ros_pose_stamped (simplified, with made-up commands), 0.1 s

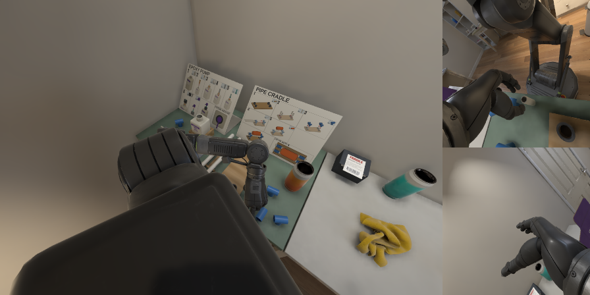R 479 -199 600, 66 75 0, 74 -66 15, 96, tips 15 -12 123, 21 106 124, 4 106 125, -13 107 122, -28 104 102. L 211 199 100, 0 0 -100, 52 85 0, 37, tips 14 -21 124, 24 -73 126, 6 -73 126, -10 -41 66, -21 -39 59. Base. Head 61 51. Camera 27 67 693, 30 55 -78, 88 -48 0
right_pose: {position: {x: 0.4795, y: -0.1993, z: 0.6005}, orientation: {x: -0.621, y: -0.338, z: -0.665, w: 0.239}}
right_gripper: {position: 0.0960}
right_thumb: {thumb_x: 0.0149, thumb_y: -0.0120, thumb_z: 0.1231}
right_index: {index_x: 0.0211, index_y: 0.1056, index_z: 0.1242}
right_middle: {middle_x: 0.0039, middle_y: 0.1063, middle_z: 0.1253}
right_ring: {ring_x: -0.0126, ring_y: 0.1067, ring_z: 0.1216}
right_little: {little_x: -0.0281, little_y: 0.1044, little_z: 0.1022}
left_pose: {position: {x: 0.2106, y: 0.1993, z: 0.0997}, orientation: {x: 0.272, y: 0.962, z: -0.002, w: 0.000}}
left_gripper: {position: 0.0370}
left_thumb: {thumb_x: 0.0145, thumb_y: -0.0209, thumb_z: 0.1244}
left_index: {index_x: 0.0237, index_y: -0.0728, index_z: 0.1256}
left_middle: {middle_x: 0.0063, middle_y: -0.0731, middle_z: 0.1256}
left_ring: {ring_x: -0.0098, ring_y: -0.0405, ring_z: 0.0659}
left_little: {little_x: -0.0212, little_y: -0.0394, little_z: 0.0595}
base: {forward: 0.0000, left: 0.0000, turn_left: 0.000}
head: {pan: 1.072, tilt: 0.890}

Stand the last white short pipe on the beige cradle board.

right_pose: {position: {x: 0.4793, y: -0.1992, z: 0.6005}, orientation: {x: -0.621, y: -0.339, z: -0.665, w: 0.238}}
left_pose: {position: {x: 0.2087, y: 0.1996, z: 0.0797}, orientation: {x: 0.271, y: 0.962, z: -0.002, w: 0.000}}
left_gripper: {position: 0.0396}
left_thumb: {thumb_x: 0.0145, thumb_y: -0.0193, thumb_z: 0.1244}
left_index: {index_x: 0.0237, index_y: -0.0742, index_z: 0.1256}
left_middle: {middle_x: 0.0062, middle_y: -0.0745, middle_z: 0.1256}
left_ring: {ring_x: -0.0098, ring_y: -0.0404, ring_z: 0.0652}
left_little: {little_x: -0.0210, little_y: -0.0395, little_z: 0.0596}
